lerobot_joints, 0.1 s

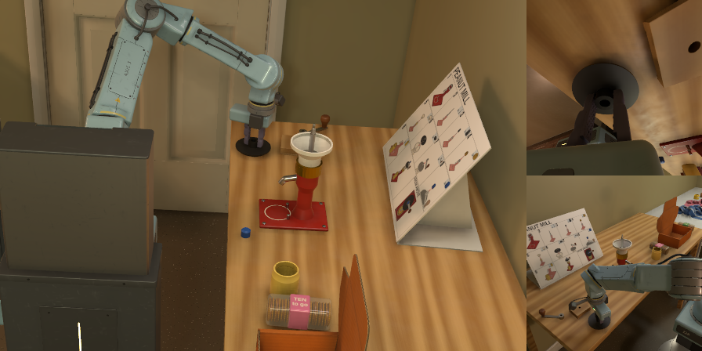R joints 2 55 -67 105 37 74 88, 424 -344 24, -1 0 -100, -34 -94 0, 24. Torso joints 454. Camera -1380 -253 1064, 84 -5 -53, -1 -100 7
{"j1.pos": 1.9, "j2.pos": 54.8, "j3.pos": -66.7, "j4.pos": 104.8, "j5.pos": 36.6, "j6.pos": 74.0, "j7.pos": 88.1, "grip.pos": 34, "t1.pos": 454.1}

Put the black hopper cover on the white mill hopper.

{"j1.pos": 1.3, "j2.pos": 52.7, "j3.pos": -68.1, "j4.pos": 104.1, "j5.pos": 33.3, "j6.pos": 76.0, "j7.pos": 88.9, "grip.pos": 0, "t1.pos": 454.1}
